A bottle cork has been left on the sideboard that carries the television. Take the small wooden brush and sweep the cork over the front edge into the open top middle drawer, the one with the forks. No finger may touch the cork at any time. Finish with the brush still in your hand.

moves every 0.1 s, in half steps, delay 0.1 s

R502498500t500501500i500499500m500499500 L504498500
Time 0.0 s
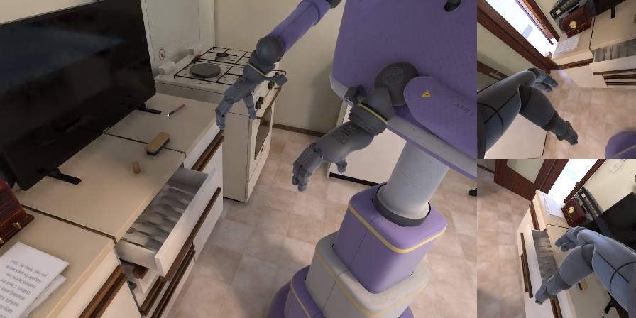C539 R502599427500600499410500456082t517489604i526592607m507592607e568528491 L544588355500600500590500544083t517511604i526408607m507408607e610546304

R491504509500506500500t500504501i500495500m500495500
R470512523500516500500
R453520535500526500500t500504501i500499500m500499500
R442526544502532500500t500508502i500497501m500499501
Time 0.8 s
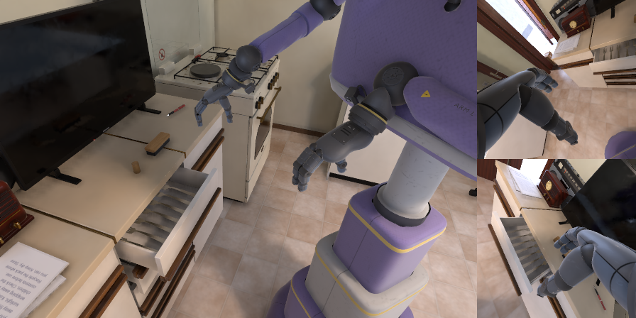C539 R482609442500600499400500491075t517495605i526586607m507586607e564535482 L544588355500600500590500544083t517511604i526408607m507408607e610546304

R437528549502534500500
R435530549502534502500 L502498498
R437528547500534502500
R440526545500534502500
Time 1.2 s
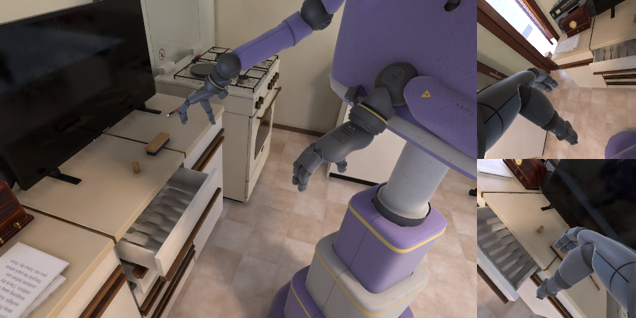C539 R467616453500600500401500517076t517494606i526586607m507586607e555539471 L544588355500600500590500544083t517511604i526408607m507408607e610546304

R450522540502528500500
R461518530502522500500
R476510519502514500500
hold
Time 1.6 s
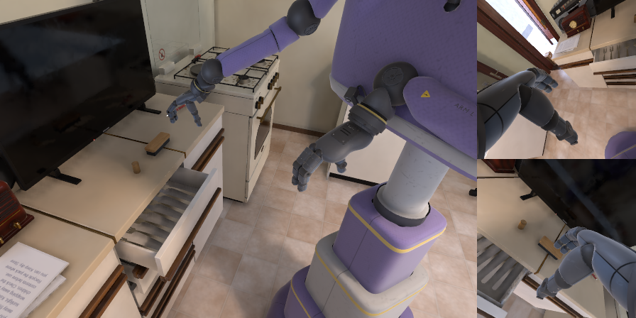C539 R458620459501600500406501533076t517494606i526586607m507586607e545539462 L544588355500600500590500544083t517511604i526408607m507408607e610546304

R502496502
hold
hold
hold
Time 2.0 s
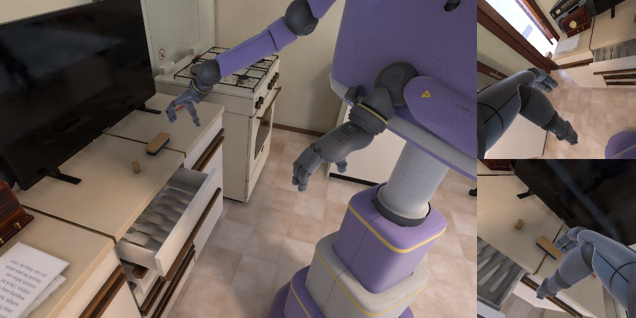C539 R458620460501600500406500533076t517494606i526586607m507586607e545539462 L544588355500600500590500544083t517511604i526408607m507408607e611546304

hold
R504494498
R506492497
hold
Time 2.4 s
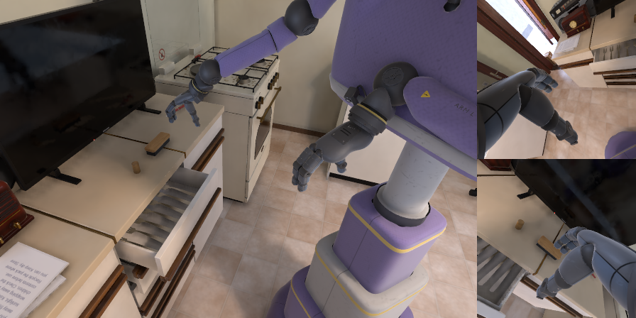C539 R458620459501600500406500533076t517494606i526586607m507586607e545539462 L544588355500600500590500544083t517511604i526408607m507408607e610546304

hold
hold
hold
L504500500
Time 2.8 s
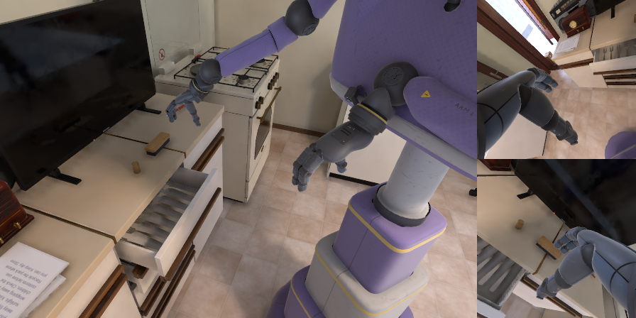C539 R458619460501600500406500533076t517494606i526586607m507586607e546539463 L544588355500600500590500544083t517511604i526408607m507408607e610546304

L504502500
Re501506510 L504506500e500508500
L504508498e498512498
Re505512512 L504510498e498514498
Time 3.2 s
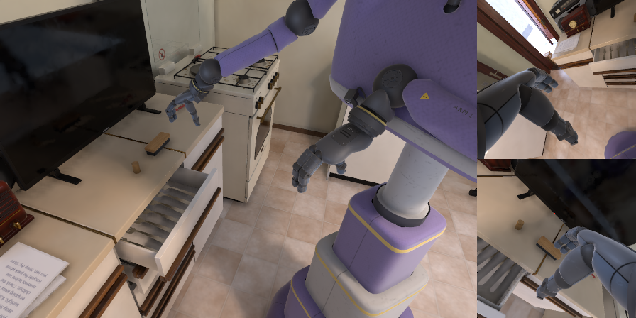C539 R458620459501600501406500533076t517494606i526586607m507586607e546540464 L544590355500600500590500544083t517511604i526408607m507408607e611548304

Re505512510 L502510500e500514500
R502494500e505516512 L502514500e500518500
Re505516512 L502516500e500520500
Re505518512 L504518498e500520500
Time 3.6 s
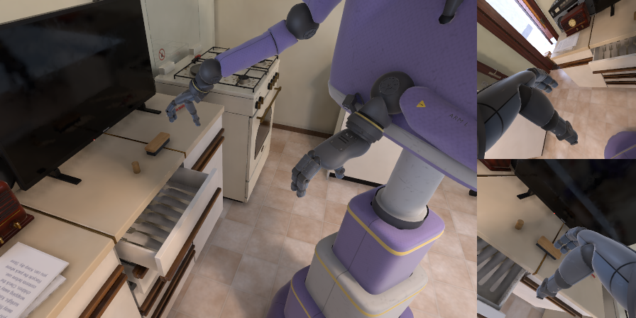C539 R458619460501600501406500533076t517494606i526586607m507586607e547544466 L544593355500600500590500544083t517511604i526408607m507408607e610552304

Re505520513 L504522500e500524500
Re506522515 L504524500e498526500
R502496500e506524515 L502526500e498528500
Re506524515 L502526498e500530500
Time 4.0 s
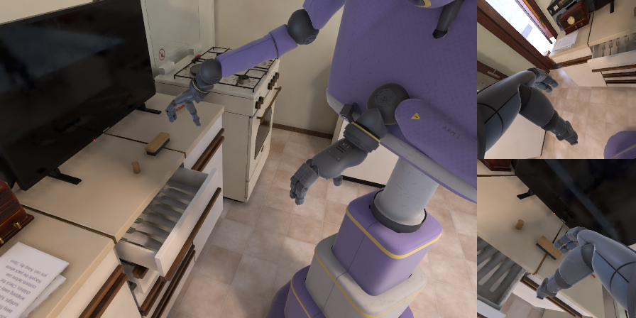C539 R458619460501600500406500533076t517494606i526586607m507586607e549548470 L544598355500600500590500544083t517511604i526408607m507408607e610557304

Re506526515 L504530498e500532500
Re506526517 L504532500e500532498
Re504526518 L504532500e498534500
Re504528518 L502534500e498536500
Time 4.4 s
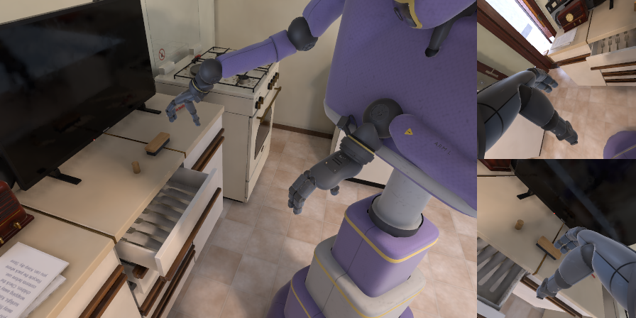C539 R458619459501600500406500533076t517494606i526586607m507586607e550554473 L544606355500600500590500544083t517511604i526408607m507408607e610564304

R502496500e504530518 L502536498e500540500
Re502530518 L502538498e500540500
Re502530516 L504538500e500540500
Re502530516 L504540500e500540500
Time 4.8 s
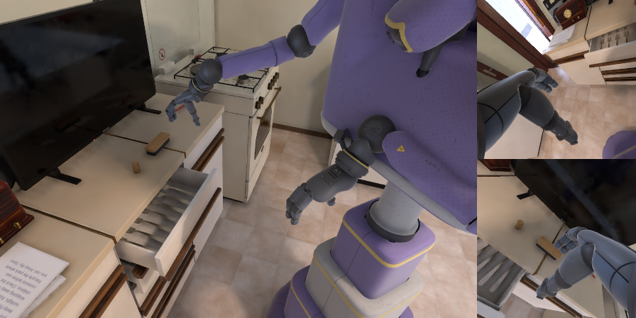C539 R458619460501600500406500533076t517494606i526586607m507586607e551560477 L544614355500600500590500544083t517511604i526408607m507408607e610573304

Re500530516 L504542500e500542500
R502494500500500502500e500530516 L502542498e500542500
Re498530514 L502544498e500542500
Re497530512 L502544500e500542500
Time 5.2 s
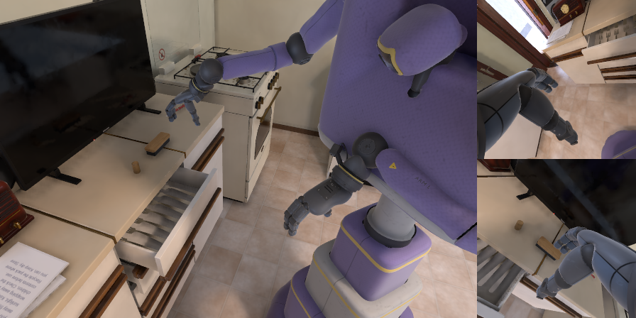C539 R458619460500600500406500533076t517494606i526586607m507586607e551567480 L544624355500600500590500544083t517511604i526408607m507408607e611582304

Re495528513 L504544500e500542500
Re495528513 L504540500e500542500
Re493528511 L504540498e500542500
Re493528511 L502538498e498542500
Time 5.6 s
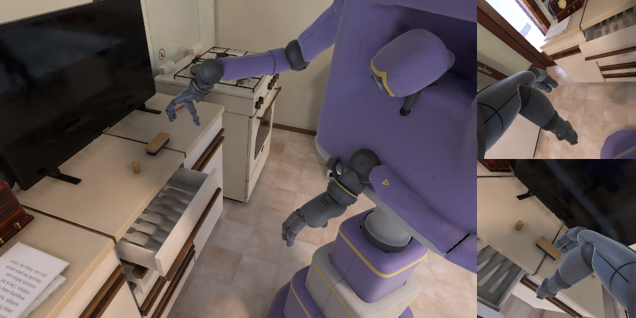C539 R458619460500600501406500533076t517494606i526586607m507586607e550573483 L544634355500600500590500544083t517511604i526408607m507408607e611591304

R502496498e493528511 L502540500e498542498
Re491528511 L502538500e498542498
Re491528511 L502538500e498542500
Re493530509 L502540500e498542500
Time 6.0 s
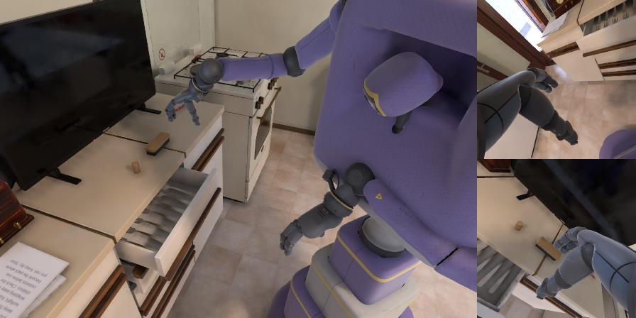C539 R458619459500600500406500533076t517494606i526586607m507586607e549579486 L544642355500600500590500544083t517511604i526408607m507408607e610600304

Re491528509 L504540500e498542500
Re491528509 L504540500e498542498
Re491528509 L504542498e498542498
Re489528507 L502542498502500498500e498542500
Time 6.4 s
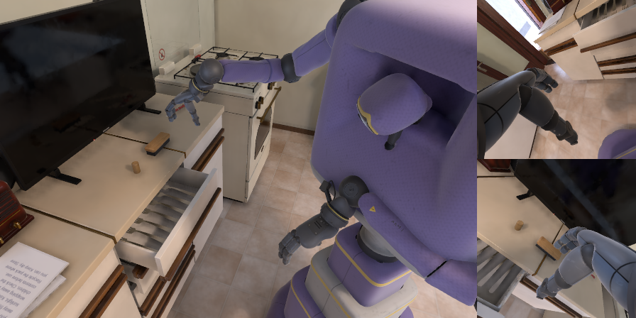C539 R458619460500600500406500533076t517494606i526586607m507586607e547585488 L545652355500600500590500544083t517511604i526408607m507408607e610609304

Re489526507 L502542500e498544500
Re489526507 L504544502e498544500
Re489526507 L504544500e498544500
Re487528505 L504544500500500498500e498544500
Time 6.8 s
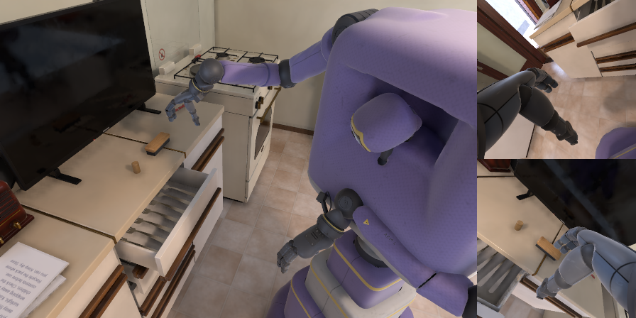C539 R458619460500600500406500533076t517494606i526586607m507586607e545591490 L545662355502600501590498544083t517511604i526408607m507408607e610619304

Re487528505 L504544500502500498500e498544500
R502498500e487528505 L502542500502500498500e498544500
Re487526505 L502540500e498544498
Re485526506 L504540500502500498500e496544498
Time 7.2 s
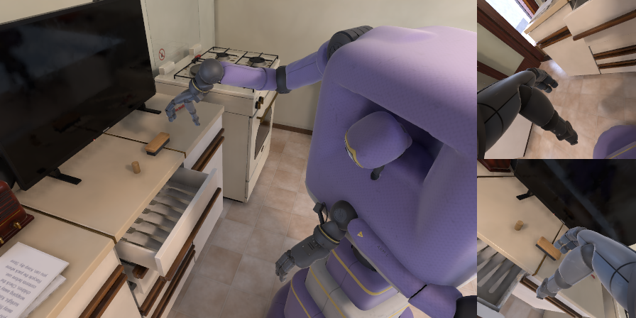C539 R458619460500600500406500533076t517494606i526586607m507586607e543597491 L545671355503600502590496544083t517511604i526408607m507408607e610628304

R502496498500502500500e484526504 L504538500e496544498
Re484526504 L504536500e496542498
Re486522503 L504534500500500498500e496538500
R504498500e490520503 L504534500e496534500
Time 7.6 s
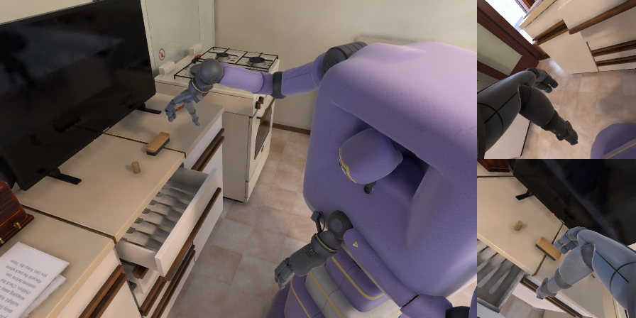C539 R458619459500600500406500533076t517494606i526586607m507586607e539602492 L545680356505600502590495544083t517511604i526408607m507408607e609637303

Re490518503 L502530500e498530500
Re490516501 L502528500502500500500e498528500
Re490514501 L502526500502500498500e498526500
Re492514501 L504524500e498522500
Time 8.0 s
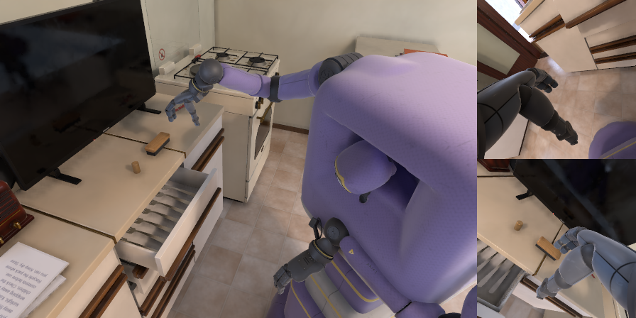C539 R458619460500600500406500534076t517494606i526586607m507586607e537606492 L545686356506600503590493544083t517511604i526408607m507408607e609643303

Re492512501 L504522500e498520500
R502498500e492510501 L504518500502500500500e498518498
Re494508501 L504516500e498516500
L502512500e498514500
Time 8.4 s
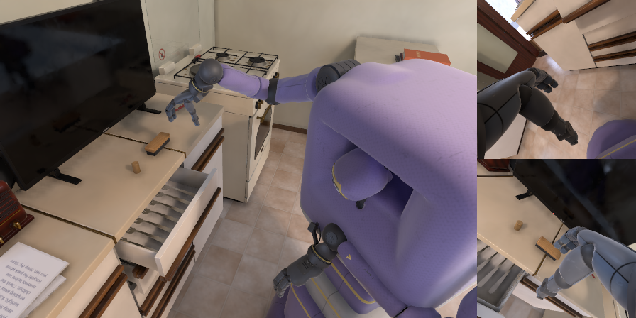C539 R458619460500600500406500534076t517494606i526586607m507586607e536608492 L546691356507600504590492544083t517511604i526408607m507408607e609647303

L502510500500500500500e498510502
L502508500e498508502
hold
L502502500
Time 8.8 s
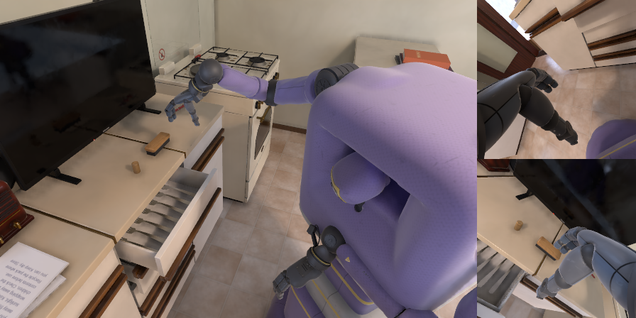C539 R458619460500600500406500533076t517494606i526586607m507586607e535609492 L546693356507600503590492544083t517511604i526408607m507408607e609649303

hold
hold
R481510514
R459524531
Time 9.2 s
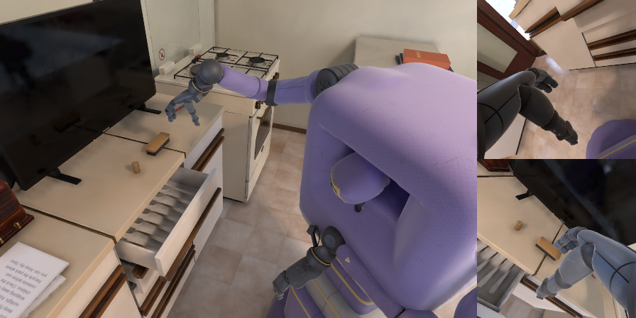C539 R456620461500600500406500534076t517494606i526586607m507586607e535609492 L546693356507600504590492544083t517511604i526408607m507408607e609649303

R440532543500498500500
R433536549
R429540552
R429544552
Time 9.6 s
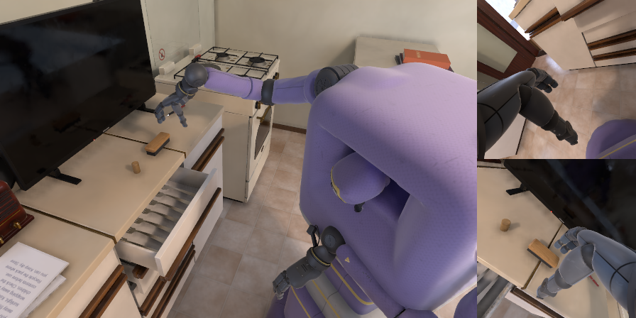C539 R442628471501600500406501533076t517494606i526586607m507586607e531607491 L546693356507600504590492544083t517511604i526408607m507408607e609649303

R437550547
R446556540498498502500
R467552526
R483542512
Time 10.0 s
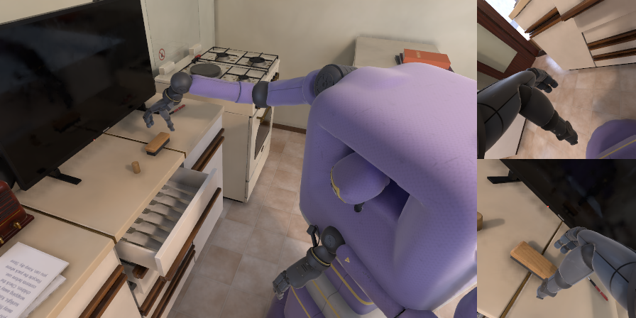C539 R430640480500600499405500532076t517494606i526586607m507586607e526609486 L546693356507600503590492544083t517511604i526408607m507408607e609649303

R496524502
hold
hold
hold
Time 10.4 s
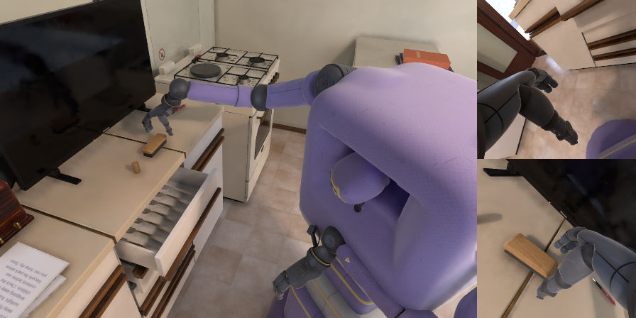C539 R429643480500600499405500532076t517494606i526586607m507586607e526610485 L546693356507600504590492544083t517511604i526408607m507408607e609649303

hold
hold
R493510493t500504500i500495500m500495500
R485526488500498500500
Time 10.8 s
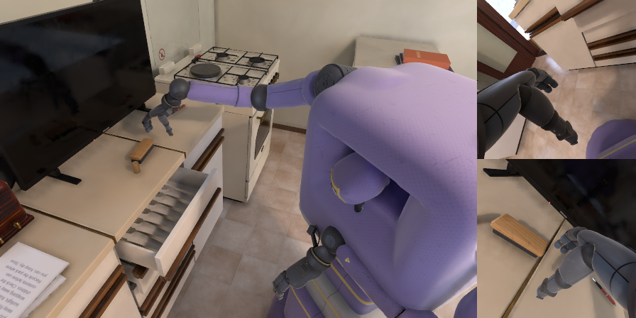C539 R428644480500600499405500532074t517495606i526585607m507585607e525610484 L546693356507600503590492544083t517511604i526408607m507408607e609649303

R485534488t500504500i500495500m500495500
R491534493t500504500i500497500m500497500
R498528496i500497500m500499500
R502520498t500511501i500492500m500496500
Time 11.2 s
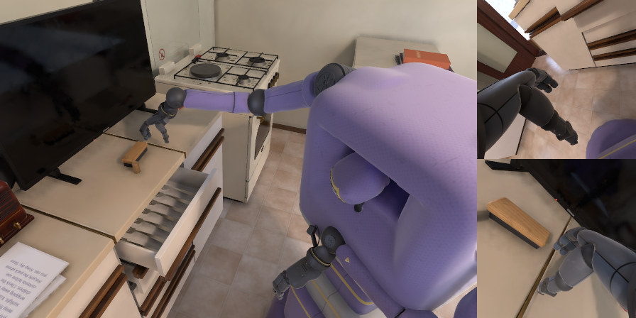C539 R425652478500600499405500531064t517500606i526580607m507580607e523613480 L546693356507600503590492544083t517511604i526408607m507408607e609649303

Rt500502500i500497500m500499500
R504502500t500509500i500493500m500496500
Rt500496499i500502500m500502500
hold
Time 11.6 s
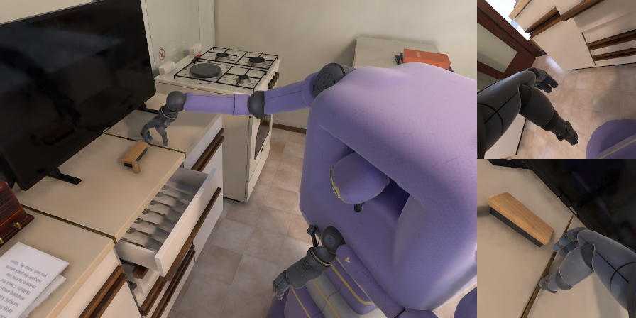C539 R425654478500600499405500531053t517507606i526576607m507576607e523614480 L546693356507600504590492544083t517511604i526408607m507408607e609649303

R502490500t500491500i500507500m500507500
R502470500t500490500i500509500m500509500
R500448496
R484444480500496500500
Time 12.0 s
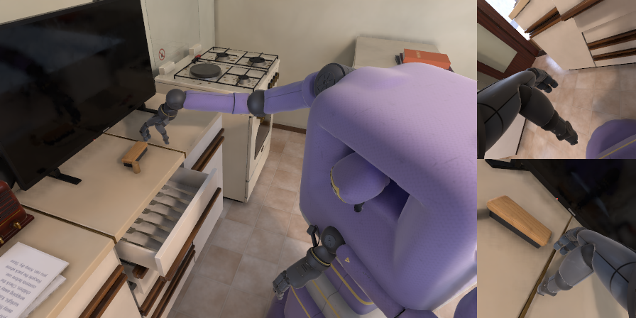C539 R425649478500600499405500531074t517495606i526585607m507585607e523612480 L546693356507600503590492544083t517511604i526408607m507408607e609649303

R466456463500492500500
R454476451500490500500
R452490447500490500500
R461496454500492500500
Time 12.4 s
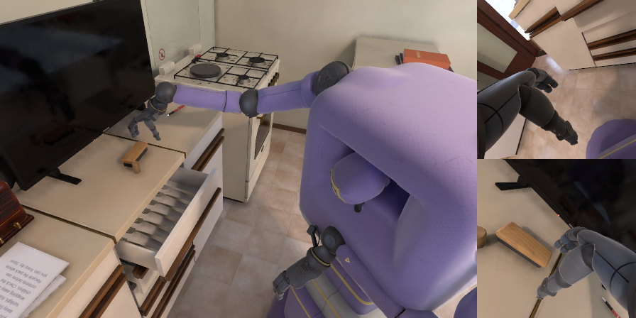C539 R415643467500600499403500524076t517494606i526586607m507586607e513610472 L546693356507600503590492544083t517511604i526408607m507408607e609649303

R472496467500494500500
R486496481
hold
hold
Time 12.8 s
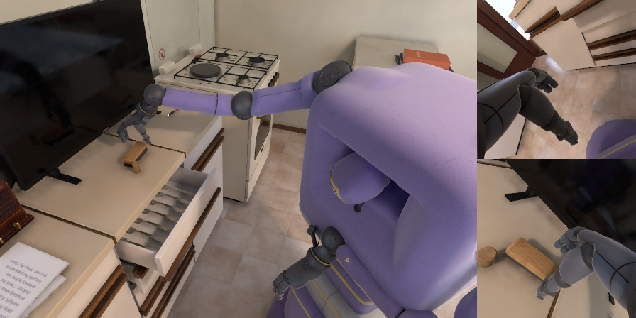C539 R412643464500600499403501523076t517494606i526586607m507586607e509608466 L546693356507600503590492544083t517511604i526408607m507408607e609649303

hold
hold
R504512500t500504500i500496500m500496500
R504530500
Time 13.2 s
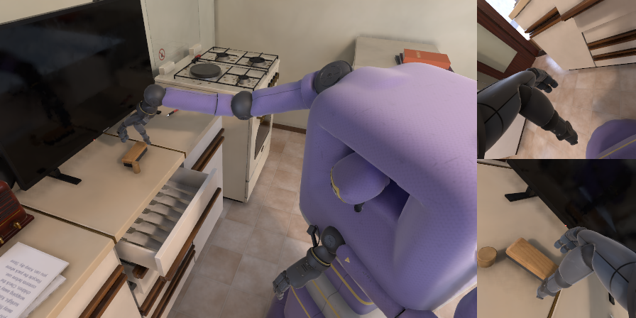C539 R412644464500600499403500523075t517495606i526586607m507586607e509609466 L546693356507600504590492544083t517511604i526408607m507408607e609649303

R504538498i500496500m500496500
R502534498t500503500i500496500m500496500
R504528498i500498500m500499500
R504518500t500513501i500491500m500495500
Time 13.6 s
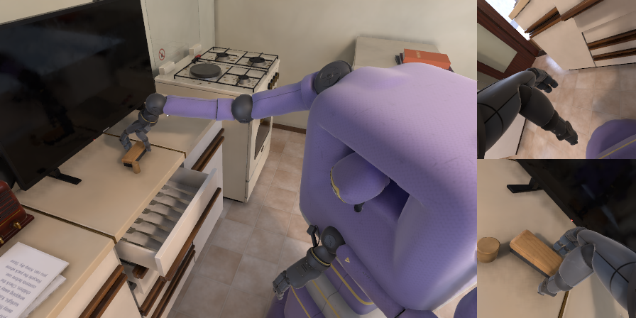C539 R412652464500600499403500523066t517499606i526581607m507581607e510611464 L546693356507600504590492544083t517511604i526408607m507408607e609649303

R504508500t500503500i500497500m500499500
Rt500512501i500490500m500495500
Rt500495499i500502500m500502500
hold
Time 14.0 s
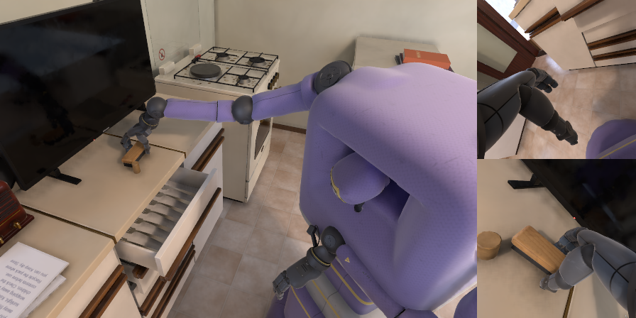C539 R412654464500600499403500523052t517508607i526576607m507576607e510611464 L546693356507600504590492544083t517511604i526408607m507408607e609649303

Rt500497499i500495500m500495500
Rt500501500i500496500m500496500
Rt500504500i500496500m500496500
Ri500495500m500495500
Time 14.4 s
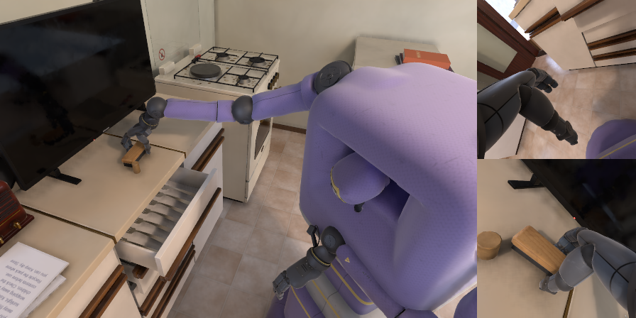C539 R412654464500600499403500523053t517505606i526574607m507574607e510611464 L546693356507600504590492544083t517511604i526408607m507408607e609649303

Rt500503500
Rt500503500i500495500m500495500
Rt500503500i500495500m500495500
Rt500503500i500494500m500494500
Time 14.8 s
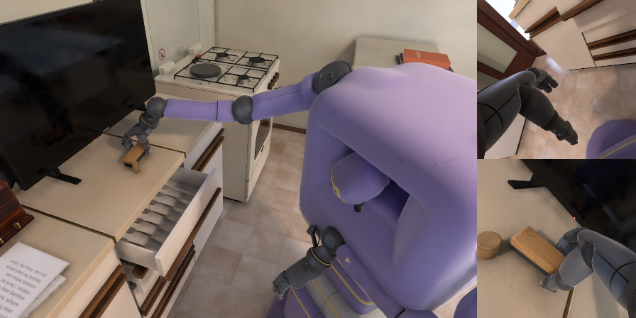C539 R412654464500600499403500523045t517508606i526568607m507568607e510611464 L546693356507600504590492544083t517511604i526408607m507408607e609649303

Rt500503500i500494500m500494500
Rt500499500i500500499m500494500
Rt500505500i500496499m500498499
Rt501518498i500488496m500494498
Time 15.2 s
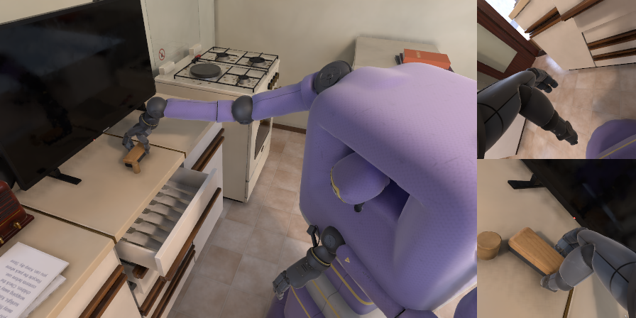C539 R412654464500600499403500523041t517507606i526565607m507565607e510611464 L546693356507600504590492544083t517511604i526408607m507408607e609649303

Rt502531493i500481493m500490497
Rt502534492i500479492m500489497
Rt503534491i500477491m500486496
hold
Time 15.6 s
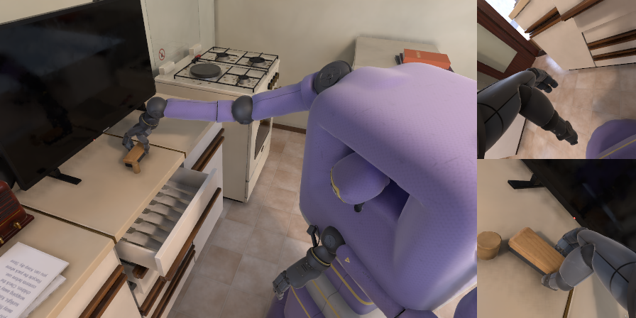C539 R412654464500600499403500523038t516510606i526564606m507564607e510611464 L546693356507600504590492544083t517511604i526408607m507408607e609649303

hold
hold
hold
R502482500500508496500
